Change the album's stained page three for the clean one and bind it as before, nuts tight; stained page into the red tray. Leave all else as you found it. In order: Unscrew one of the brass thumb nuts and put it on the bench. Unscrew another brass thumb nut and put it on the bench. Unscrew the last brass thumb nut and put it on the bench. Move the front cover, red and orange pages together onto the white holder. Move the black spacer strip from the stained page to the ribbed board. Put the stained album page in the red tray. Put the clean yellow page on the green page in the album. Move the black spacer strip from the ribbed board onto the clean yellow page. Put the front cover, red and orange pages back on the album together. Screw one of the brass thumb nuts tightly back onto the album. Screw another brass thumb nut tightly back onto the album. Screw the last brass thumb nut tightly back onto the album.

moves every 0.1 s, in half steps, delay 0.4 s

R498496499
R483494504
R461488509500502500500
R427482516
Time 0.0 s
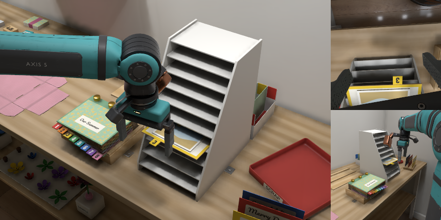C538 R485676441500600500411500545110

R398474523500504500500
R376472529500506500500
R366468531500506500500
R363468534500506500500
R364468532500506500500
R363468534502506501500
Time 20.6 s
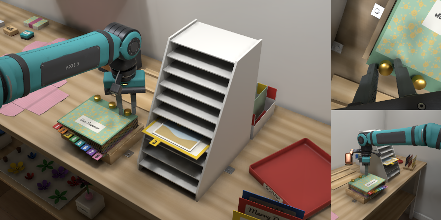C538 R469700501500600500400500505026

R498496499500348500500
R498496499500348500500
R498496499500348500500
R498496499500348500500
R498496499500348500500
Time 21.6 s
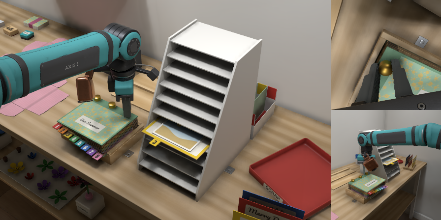C538 R469700501500600500516500401020

R498496499500640500500
R498496499500650500500
R498496499500652500500
R498496499500652500500
R498496499500652500500
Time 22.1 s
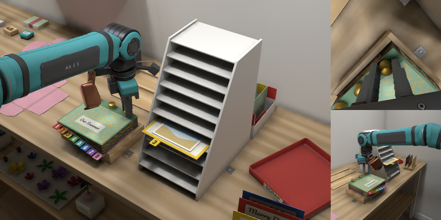C538 R469700501500600500515500401020

R498498499500652500500
R498498499500652500500
R499498497500652500500
R499498497500652500500
R497498497501652498500
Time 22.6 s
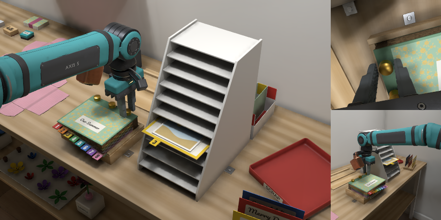C538 R469700502500600500429500429026

R496498498501644498500
R496496498501606498500
hold
hold
hold
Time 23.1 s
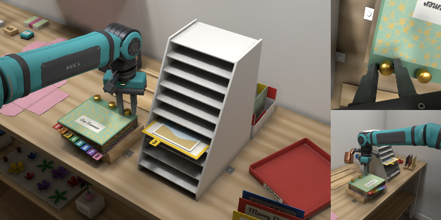C538 R469700501500600500403500526026

hold
R498498499500500500500
hold
R498498499500476500474
R498498499500430500500
R498496499500388500500
R498496499500360500500
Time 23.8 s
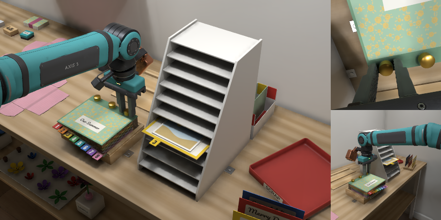C538 R469700501500600500419500558026

R498496499500352500500
R498496499500348500500
R498496499500348500500
R498496499500348500500
R498496499500348500500
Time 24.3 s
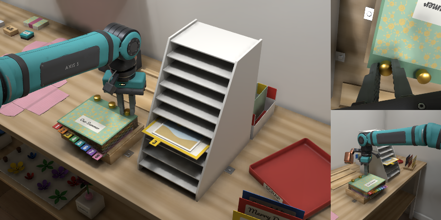C538 R469700501500600500400500505019

R498496499500348500500
R498496499500348500500
R498496499500348500500
R498496499500348500500
R496496498500348500500
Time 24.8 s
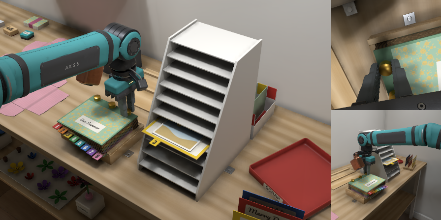C538 R469700501500600500446500416019

R496496498500398500500
R496496498500486500500
R498496499500574500510
R498496499500626500507
R498498499500646500500
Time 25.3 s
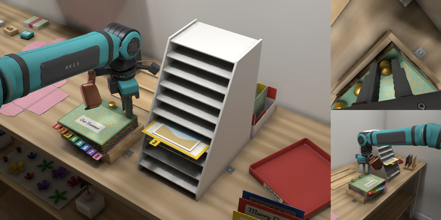C538 R469700501500600500545500411019

R498498499500652500500
R498498499500652500500
R498498499500652500500
R499498497500652500500
R499498497501652498500
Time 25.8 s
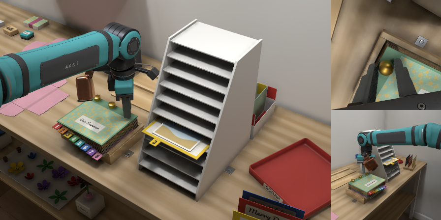C538 R469699501500600500495500400026

R499496497501652498500
R496496498501652498500
R496496498501652498500
R498498499501652498500
R498498499500602500500
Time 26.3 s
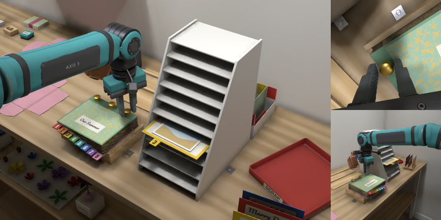C538 R469700501500600499411500454026

R498498499502514501500
R498496499502426501474
R498496499501372498500
R498496499501352498500
R498496499500348500500
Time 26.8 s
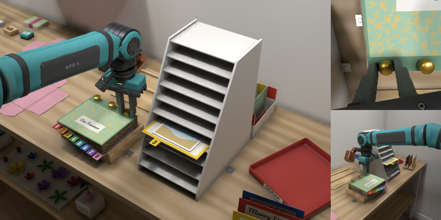C538 R469700501500600500410500545026

R498496499500348500500
R498496499500348500500
R498496499500348500500
R498496499500348500500
R498496499500348500500
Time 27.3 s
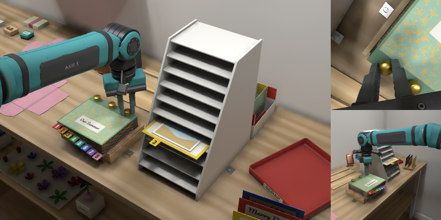C538 R469700501500600500407500463019

R498496499500348500500
R498496499500348500500
R498496499500348500500
R498496499500398500500
R498496499500486500500
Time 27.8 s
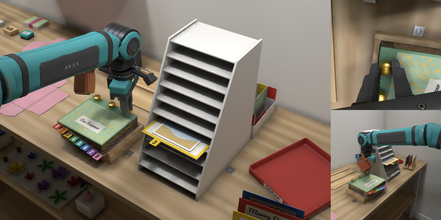C538 R469700501500600500485500401019

R498496499500574500510
R498496499500628500507
R498496499500646500500
R498498499500652500500
R498498499500652500500
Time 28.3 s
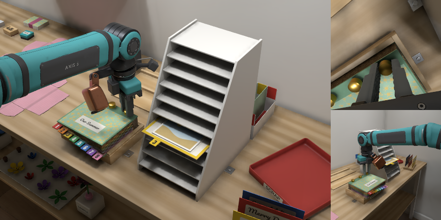C538 R469700501500600500543500410020

R498498499500652500500
R498498499500652500500
R499498497500652500500
R499498497501652498500
R499498497501652498500
